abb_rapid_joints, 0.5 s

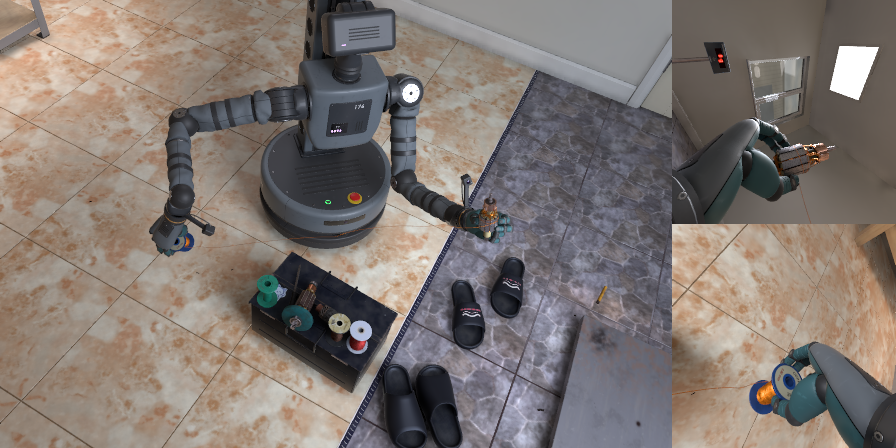R joints -44 74 42 96 61 -92 47, 253 -518 268, -45 22 -87, 46 -78 -43, 27, tips 14 25 123, 24 70 125, 5 64 125, -10 43 55, -22 42 50. L joints 30 -3 10 89 140 -16 -40, 595 184 593, 51 -59 63, -57 -78 -27, 34, tips 15 -20 125, 23 -71 125, 6 -68 125, -10 -43 56, -22 -42 51. Torso joints 115. Camera 1254 -508 1595, -57 26 -78, 29 95 11
T_ROB_R: MoveAbsJ [-44.1,73.8,42.0,96.4,60.7,-91.6,46.6], vmax, fine, tool0;
T_ROB_R: g_MoveTo 27.1;
T_ROB_R: Set_thumb [14.3,24.5,122.8];
T_ROB_R: Set_index [24.0,69.6,124.6];
T_ROB_R: Set_middle [5.0,63.7,124.7];
T_ROB_R: Set_ring [-9.9,42.7,55.5];
T_ROB_R: Set_little [-21.9,42.0,50.4];
T_ROB_L: MoveAbsJ [30.3,-3.5,10.0,88.6,140.0,-16.5,-39.9], vmax, fine, tool0;
T_ROB_L: g_MoveTo 34.3;
T_ROB_L: Set_thumb [15.2,-20.2,124.6];
T_ROB_L: Set_index [23.2,-70.8,125.1];
T_ROB_L: Set_middle [5.7,-68.2,124.9];
T_ROB_L: Set_ring [-10.3,-43.3,55.6];
T_ROB_L: Set_little [-22.1,-41.9,51.1];
Set_torso [114.5];

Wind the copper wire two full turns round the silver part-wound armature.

T_ROB_R: MoveAbsJ [-44.4,73.2,42.7,99.3,62.3,-95.3,47.3], vmax, fine, tool0;
T_ROB_R: g_MoveTo 12.3;
T_ROB_R: Set_thumb [15.2,48.1,116.0];
T_ROB_R: Set_index [22.1,55.0,120.9];
T_ROB_R: Set_middle [5.7,53.3,120.6];
T_ROB_R: Set_ring [-10.1,43.0,55.2];
T_ROB_R: Set_little [-21.6,42.0,50.4];
T_ROB_L: MoveAbsJ [32.5,-6.5,10.7,90.0,142.3,-12.7,-49.0], vmax, fine, tool0;
T_ROB_L: g_MoveTo 19.8;
T_ROB_L: Set_thumb [18.1,-57.2,111.6];
T_ROB_L: Set_index [21.2,-53.7,120.2];
T_ROB_L: Set_middle [5.5,-53.4,118.5];
T_ROB_L: Set_ring [-10.6,-42.6,56.0];
T_ROB_L: Set_little [-21.3,-40.9,51.9];
